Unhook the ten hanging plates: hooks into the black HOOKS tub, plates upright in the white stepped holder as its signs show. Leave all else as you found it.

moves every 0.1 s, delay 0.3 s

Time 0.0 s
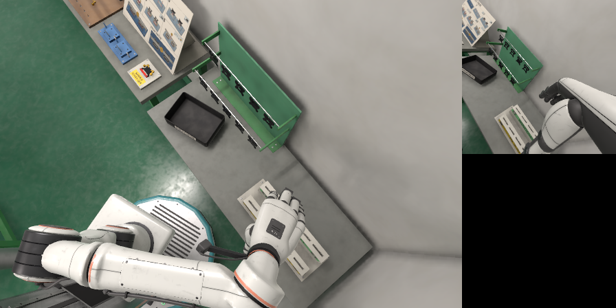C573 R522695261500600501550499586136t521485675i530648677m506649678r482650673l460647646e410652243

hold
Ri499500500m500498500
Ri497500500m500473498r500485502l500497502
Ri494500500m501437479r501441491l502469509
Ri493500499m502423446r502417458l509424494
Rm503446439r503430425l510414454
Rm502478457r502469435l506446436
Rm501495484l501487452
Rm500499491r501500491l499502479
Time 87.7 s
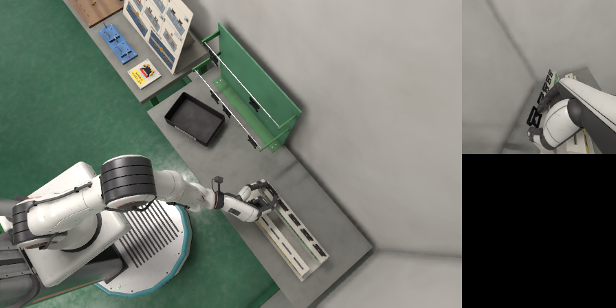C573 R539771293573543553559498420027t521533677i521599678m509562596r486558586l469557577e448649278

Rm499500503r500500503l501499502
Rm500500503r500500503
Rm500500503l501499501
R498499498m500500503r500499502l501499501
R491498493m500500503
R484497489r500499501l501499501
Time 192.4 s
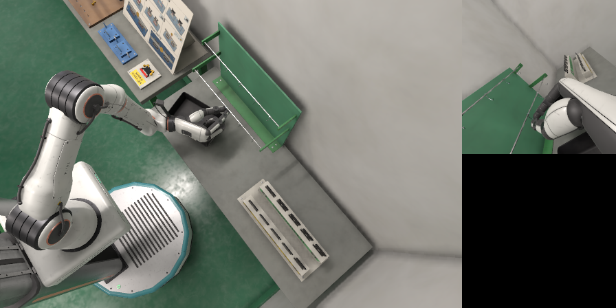C573 R494755368578514560561500421000t521554676i523574678m509562601r486558590l470556581e410653329

R505502502
R503504501500500501500
R500506499497500505500
R496506496493500509500
R492502493490500512500
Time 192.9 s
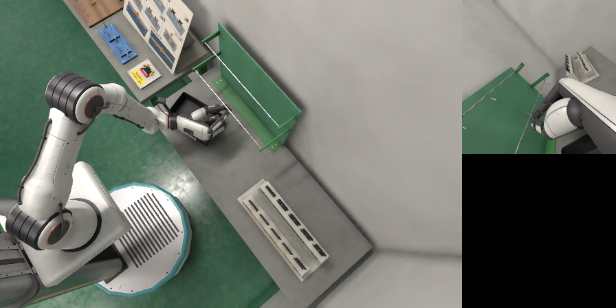C573 R497754370578514560561500421000t521554676i523574678m509562600r486558589l470556581e411653329

R488499491490499513500
R488500494491495510500
R489504499492491507500
R489506502492489505500
R487507503491487504500
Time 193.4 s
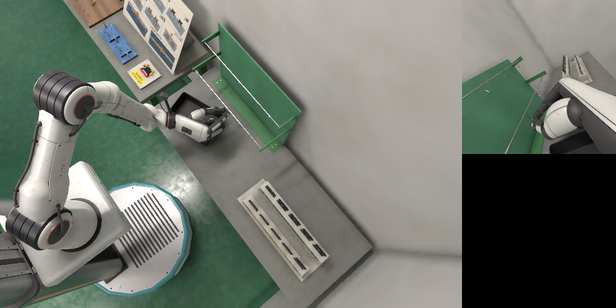C573 R494758367574534558561500421000t521554676i523574678m509562600r486558589l470556581e408645324

R486507503491485505500
R485507503491485505500
R485507504491485505500
R486508504490485505500
R487507504490485505500
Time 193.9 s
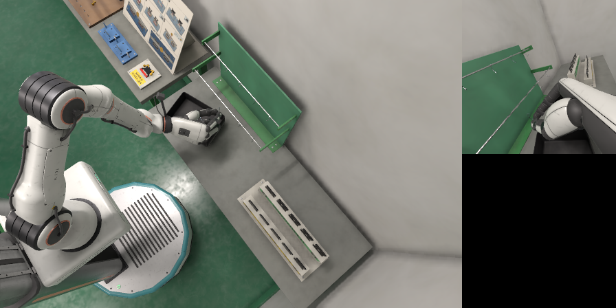C573 R486763369557551565577495436000t521554676i523574678m509562600r486558589l470556581e407638319

R486507504491485506500
R486507505491486506500
R486507505490485505500
R486507506491485505500
R486507505491486505500
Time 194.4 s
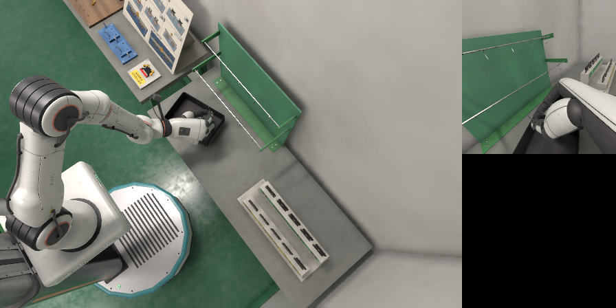C573 R477768372533567566592493461000t521554676i523574678m509562600r486558589l470556581e408633313

R487507505491486505500
R488506505492487505500
R491505503494489504500
R494503502496493503500
R497500500498497502500
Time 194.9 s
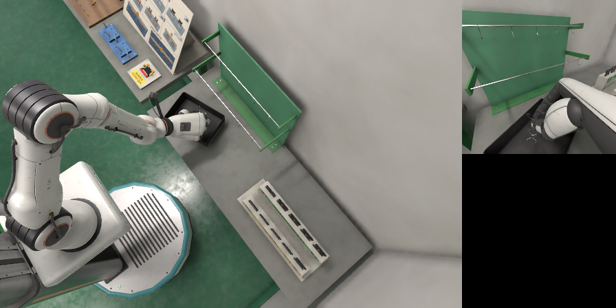C573 R468774375510581558599497488000t521554676i523574678m509562600r486558589l470556581e408630309

hold
hold
hold
hold
hold
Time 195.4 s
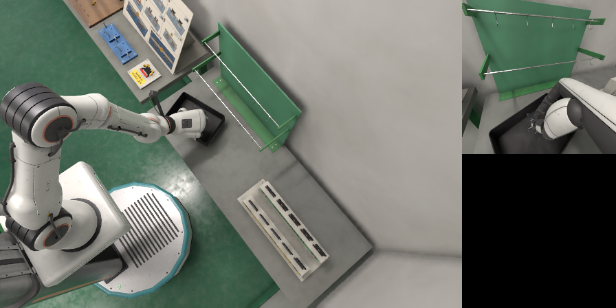C573 R464776376500585553600501499000t521554676i523574678m509562600r486558589l470556581e409629307

R499500500
hold
R499499500
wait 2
R500499499
R501503500
R502509502500499499500
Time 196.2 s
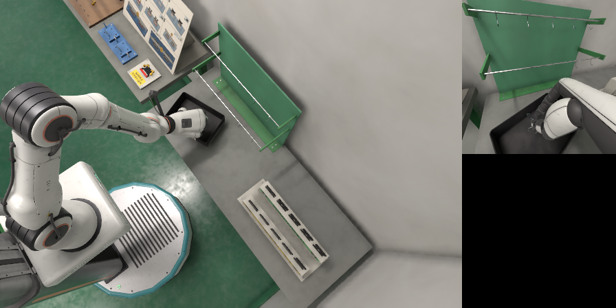C573 R464776377500585553600501499000t521554676i523574678m509562600r486558589l470556581e409629307

R503515503
R503518504
R503517504
R503513503
R501508501t500501500i500499500
R500503500t500501500i500499500
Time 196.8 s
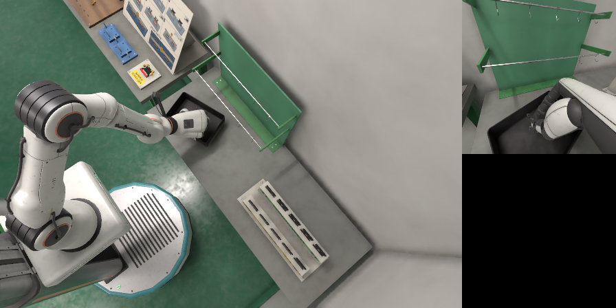C573 R465782379500585553600500500000t521554676i523574678m509562600r486558589l470556581e412634311

Rt500499500i500501500
Rt500498500i500501500
Rt500497500i500503500
Rt500497500
Rt500496500i499507500m500500502r500500502l500500501
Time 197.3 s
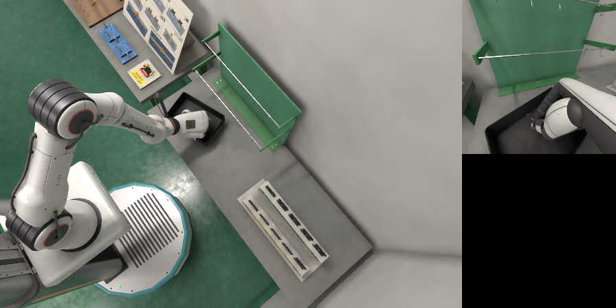C573 R466786380500585553600500500000t521554677i523575679m509562600r486558589l470556581e414638314

Rt500499500m500500504r500500503l500500502
Rm500500503l500500503
Rm500500503r500499502
Rl500499502
hold
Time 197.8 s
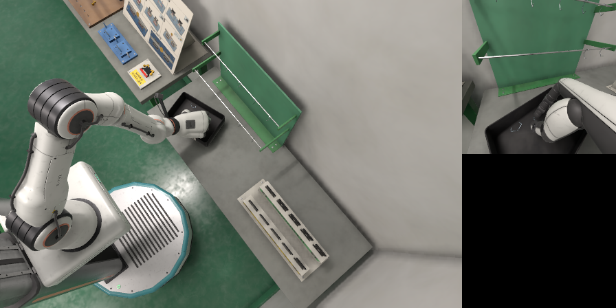C573 R466787380500585553600500500001t521549677i523581678m509562602r486558591l470556582e414638314

Rr500500501
hold
hold
R498487495t501498500i500502500
R496475492
R498469488502503499500t500498500
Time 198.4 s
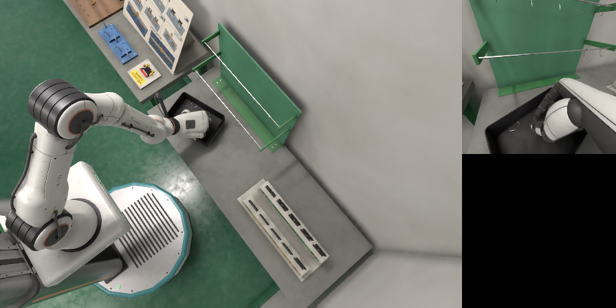C573 R466786380500585553600500500001t521550677i522583679m509562605r486557594l469555585e414638314

R502472485505505498500
R507480484508508496500
R512488483511511494500
R514491483512513494500
R515492483513513494500
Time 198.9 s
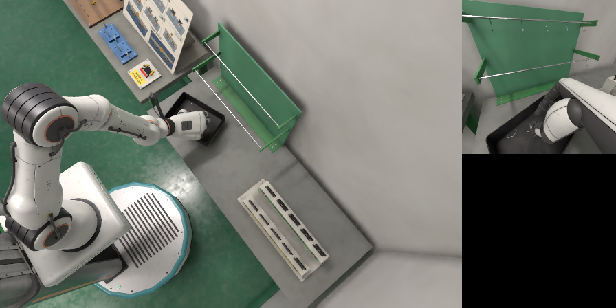C573 R467774375505582557600498494004t521548677i523584679m509562605r486557594l469555585e409629307

R515492483513513493500
R516492483513514493500
R515492484512514494500
R515493484512513494500
R515493485513513493500
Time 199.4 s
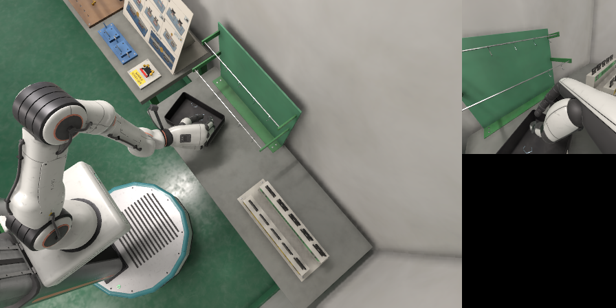C573 R476768366528566570595491470004t521548677i523584679m509562605r486557594l469555585e412632309

R515492484513514493500
R515492485512514493500
R516492485512514493500
R515493486513513493500
R515492486513513493500
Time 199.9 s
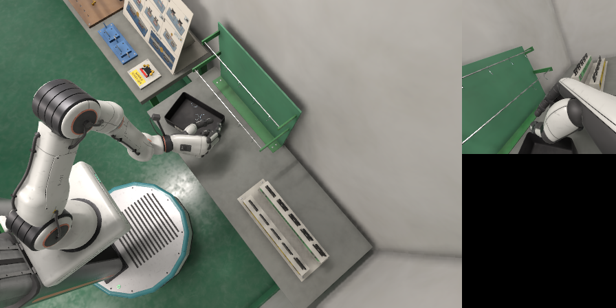C573 R485762358552545573584491446004t521548677i523584679m509562605r486557594l469555585e415639315

R515493486512513494500
R514493487511513494500
R511494490509510495500
R508496493506507497500
R504498495503504498500
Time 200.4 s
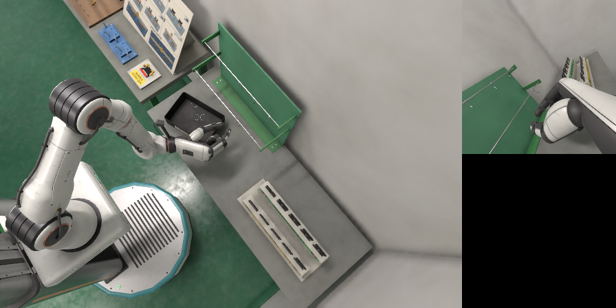C573 R495757351572522566568497427004t521548677i523584679m509562605r486557594l469555585e418647320

hold
hold
hold
hold
hold
hold
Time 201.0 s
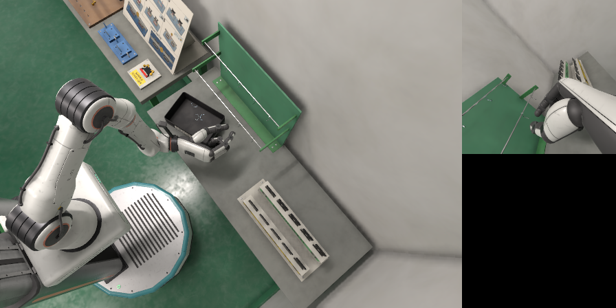C573 R498756348579514560561500421004t521548677i523584679m509562605r486557594l469555585e418651322

R506498500
R513498502501500500500
R516498503
R514498505
R512498505
R510499506
hold
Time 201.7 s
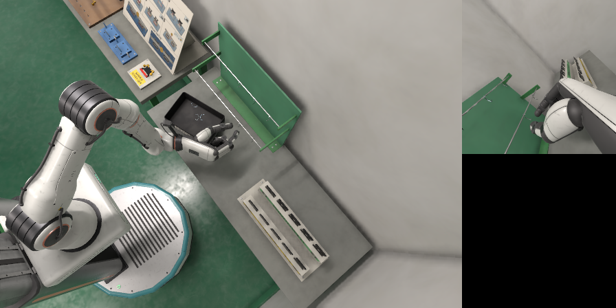C573 R503755349578513561561500421004t521548677i523584679m509562605r486557594l469555585e421651321

hold
R499498499
Rt500504500i500496500
Rt500506500i500494500
Rt500506500i500494500
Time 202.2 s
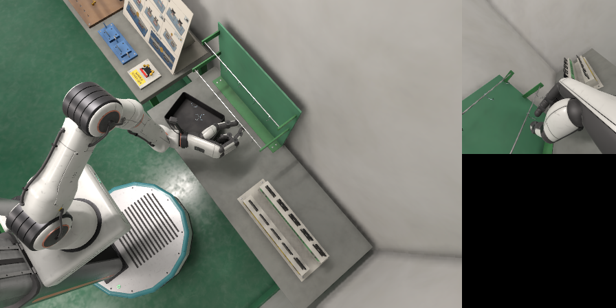C573 R507755352579514560561500421004t521548677i523584679m509562605r486557594l469555585e422652321

Rt500505500i501493500
Rt500505500i501494500
Rt500505500
Rt500502499i501495498
Rm500499498r500500498l501501498
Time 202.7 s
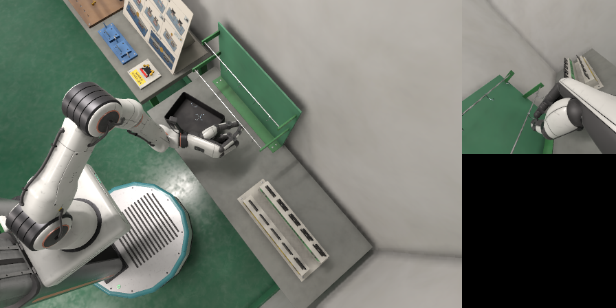C573 R507755352578514560561500421000t521554677i523578679m509562605r486557594l469555585e422651320

Rm500499496r500501496l501501497
Rt501505498m500500496l501501497
Rm500500497r499501497l500500497
hold
R501497500
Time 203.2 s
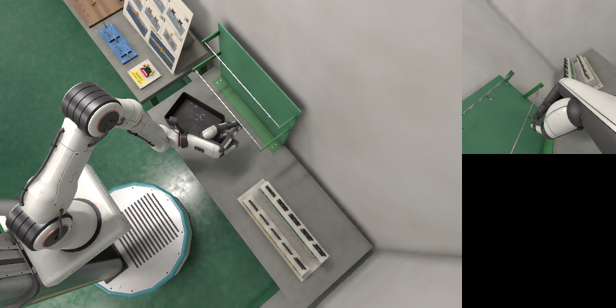C573 R507755352579514560561500421000t521552677i524571678m509562603r486557592l470556583e422651320

R502495501
R504496502
R505499503
R505502502
R503504501499500501500
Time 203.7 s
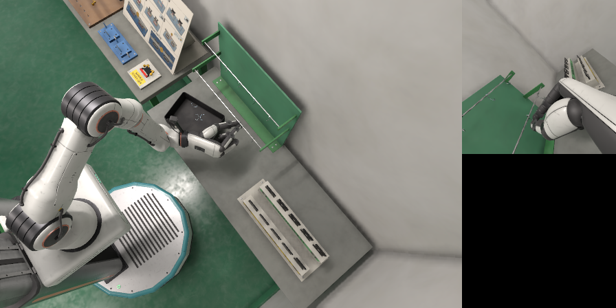C573 R508754352578514560561500421000t521552677i524570678m509562600r486558589l470556580e422651320

R500506499496500505500
R496506497493500509500
R492502493491500512500
R488499492490499514500
R485501497491495510500
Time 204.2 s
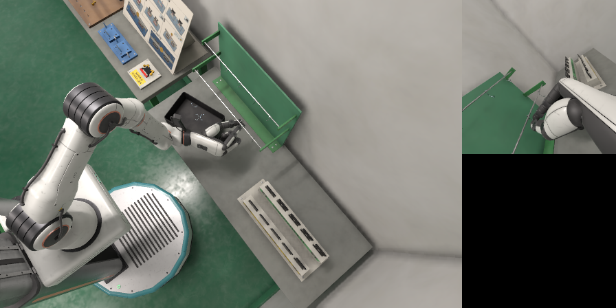C573 R510756354578518560561500421000t521552677i524570678m509562600r486558589l469556580e422651320

R484504505492491506500
R483507510492489505500
R480506512491487505500
R478507513491485505500
R479507513491485505500
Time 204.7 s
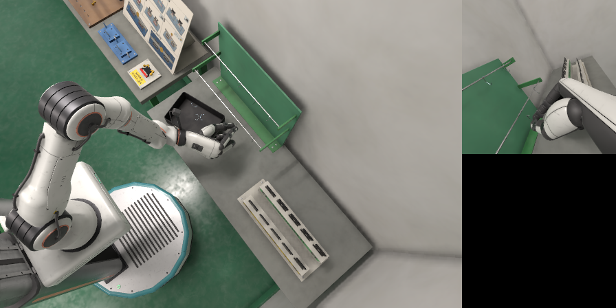C573 R503760353569542560566498425000t521552677i524570678m509562600r486558589l469556580e417640314

R479507513491485505500
R479507513491485505500
R479507513490485505500
R478507514490485505500
R479507514491485505500
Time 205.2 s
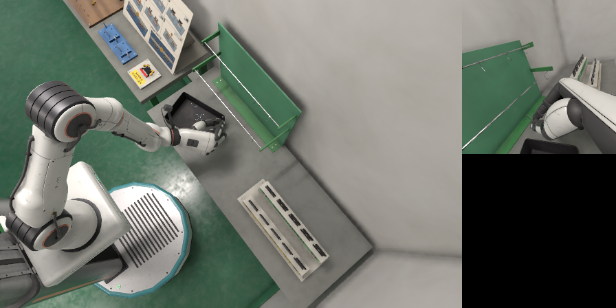C573 R490765361548558566583493445000t521552677i524570678m509562600r486558589l469556580e414636312

R479508514491485506500
R479508514491485506500
R480507514491485505500
R480507514491485505500
R482506514492487505500
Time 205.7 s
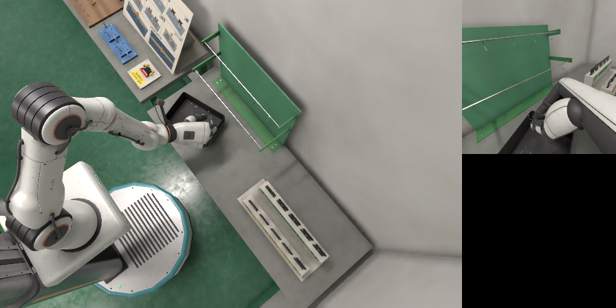C573 R477771369524573564596494471000t521552677i524570677m509562600r486558589l469556580e411632309

R486504511494490504500
R490503507496492503500
R495501502498496502500
R499499500
hold
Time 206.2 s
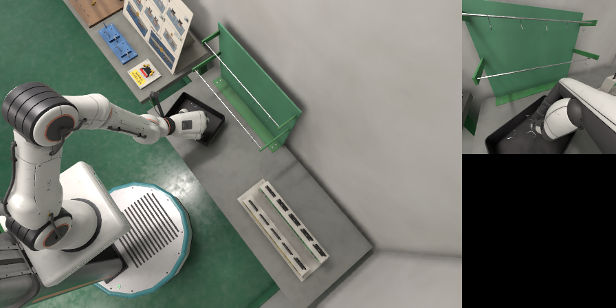C573 R466776376503584554600499496000t521552677i524570677m509562600r486558589l469556580e409629307

hold
R501506501
R502513503
R502517505
R503516504
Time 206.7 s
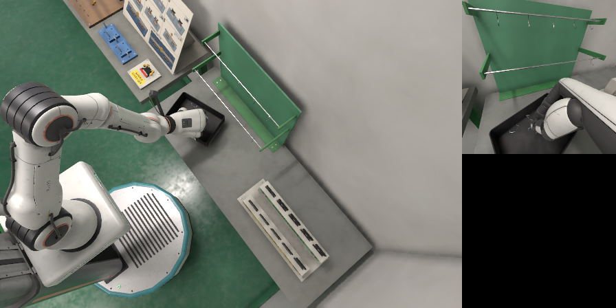C573 R464776377500585553600500499000t521552677i524570677m509562600r486558589l469556580e409629307

R503514503
R502512502t501505499
R501506501t500502499
Rt500499500
Rt500499500i500502501
